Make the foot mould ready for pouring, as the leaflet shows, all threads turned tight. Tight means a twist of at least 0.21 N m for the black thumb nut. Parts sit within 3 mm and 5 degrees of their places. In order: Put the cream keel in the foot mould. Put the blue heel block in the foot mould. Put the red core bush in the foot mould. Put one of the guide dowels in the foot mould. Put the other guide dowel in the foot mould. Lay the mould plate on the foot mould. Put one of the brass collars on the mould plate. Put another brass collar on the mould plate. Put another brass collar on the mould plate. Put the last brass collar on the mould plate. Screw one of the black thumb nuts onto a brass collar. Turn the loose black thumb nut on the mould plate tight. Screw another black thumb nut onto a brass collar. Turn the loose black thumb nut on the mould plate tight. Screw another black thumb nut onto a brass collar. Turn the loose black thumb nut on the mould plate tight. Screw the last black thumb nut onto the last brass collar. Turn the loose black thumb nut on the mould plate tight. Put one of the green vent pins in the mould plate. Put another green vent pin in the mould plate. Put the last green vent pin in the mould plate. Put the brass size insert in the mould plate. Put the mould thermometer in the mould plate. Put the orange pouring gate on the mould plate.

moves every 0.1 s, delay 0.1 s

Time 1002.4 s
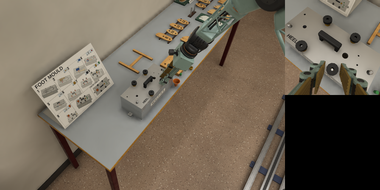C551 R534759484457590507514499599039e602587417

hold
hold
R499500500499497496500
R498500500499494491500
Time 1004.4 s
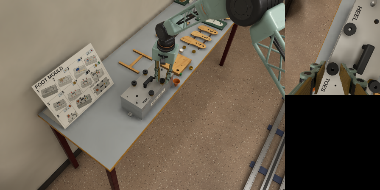C551 R532759485500600500404500529039e583596412

R500500500500457500500
R500500500500461500500
R500500500500467500500
R500500500500480500500
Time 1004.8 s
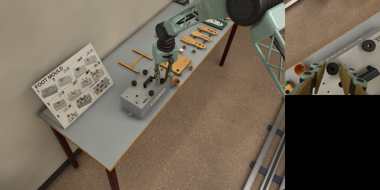C551 R532759485500600500404500472039e583596412

R500500500500492500500
R500500500
hold
R500500500500501500481
R500500500
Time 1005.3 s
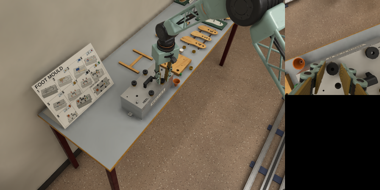C551 R532759485500600500408500460039e583596412

hold
hold
hold
hold
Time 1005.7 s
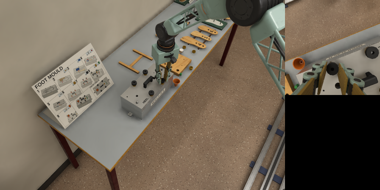C551 R532759485500600500408500461030e583596412

R500500500499501500500
R500500500500515500500
R500500500500531500500
R500500500500540500500
R500500500500542500500
